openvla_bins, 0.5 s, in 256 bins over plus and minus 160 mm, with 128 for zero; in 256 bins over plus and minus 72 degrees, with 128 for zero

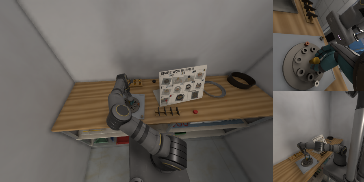R -54 85 753, -11 50 86, 52 76 -38, 28, tips 13 18 105, 21 59 105, 5 58 104. Base. Camera 693, 0 -65 -76

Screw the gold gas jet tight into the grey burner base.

129 127 128 128 87 79 92 128 128 128 127 129 128 128 130 129 128 128 128
